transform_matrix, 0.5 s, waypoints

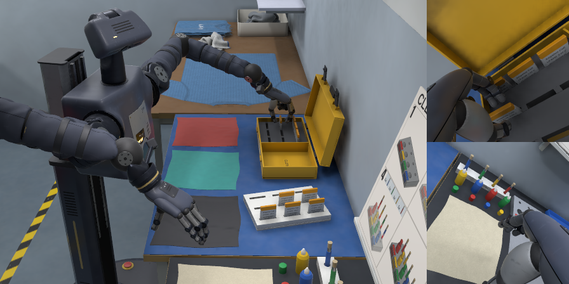R 367 -395 211, 0 0 -100, 100 0 0, 96, tips 15 -12 123, 21 106 124, 4 106 125, -13 107 122, -28 104 102. L 484 530 63, 6 2 -100, -96 -26 -6, 28, tips 15 -25 124, 24 -68 126, 7 -68 125, -10 -41 64, -22 -40 59. Base. Camera 681 -1268 946, -22 85 -48, 97 25 -1
right matrix: 0.000 1.000 -0.001 0.367 1.000 0.000 0.000 -0.395 0.000 -0.001 -1.000 0.211; gripper: 0.096; thumb: 0.015 -0.012 0.123; index: 0.021 0.106 0.124; middle: 0.004 0.106 0.125; ring: -0.013 0.107 0.122; little: -0.028 0.104 0.102
left matrix: 0.262 -0.963 0.058 0.484 -0.965 -0.261 0.016 0.530 0.000 -0.060 -0.998 0.063; gripper: 0.028; thumb: 0.015 -0.025 0.124; index: 0.024 -0.068 0.126; middle: 0.007 -0.068 0.125; ring: -0.010 -0.041 0.064; little: -0.022 -0.040 0.059
base: 0.000 0.000 0.000

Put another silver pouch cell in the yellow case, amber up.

right matrix: 0.000 1.000 0.006 0.367 1.000 0.000 0.001 -0.395 0.001 0.006 -1.000 0.211
left matrix: 0.262 -0.963 0.058 0.485 -0.965 -0.261 0.017 0.520 -0.001 -0.060 -0.998 0.110; index: 0.024 -0.069 0.125; ring: -0.010 -0.040 0.066
base: 0.000 0.000 -0.001
